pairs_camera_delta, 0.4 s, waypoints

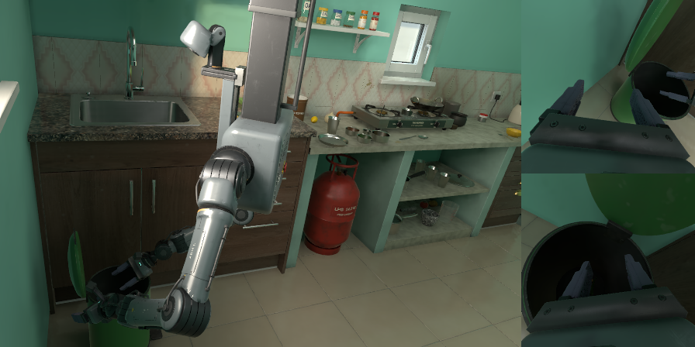R -565 428 1568, -82 56 -10, -57 -78 27, 60. L -572 450 1301, -74 24 63, 54 -34 77, 83. Base. Camera 1481, 13 -90 -41

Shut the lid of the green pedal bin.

R: position x=+6 y=-125 z=-61 rotation rx=+22.2 ry=-12.0 rz=-8.6 | L: position x=+1 y=-2 z=+0 | base forward=+0 left=+0 turn_left=+0.0
